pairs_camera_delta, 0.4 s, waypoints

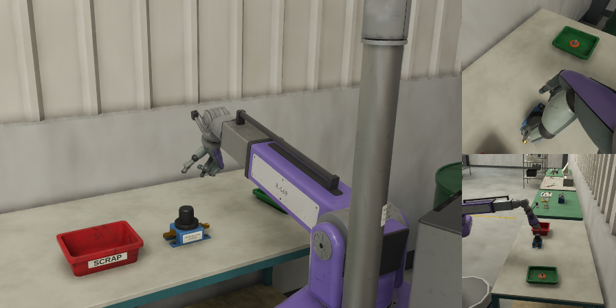R -113 56 1608, -65 70 29, 58 21 79, 45, tips 15 4 122, 16 90 122, 7 37 87, -9 31 78, -18 32 70. Camera 759, 1 -95 -31

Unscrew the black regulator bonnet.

position x=-16 y=+34 z=+4 rotation rx=-12.7 ry=+22.9 rz=-17.0 thumb thumb_x=+0 thumb_y=+0 thumb_z=+0 index index_x=+0 index_y=+0 index_z=+0 middle middle_x=+0 middle_y=+0 middle_z=+0 ring ring_x=+0 ring_y=+0 ring_z=-1 little little_x=+1 little_y=+0 little_z=+0
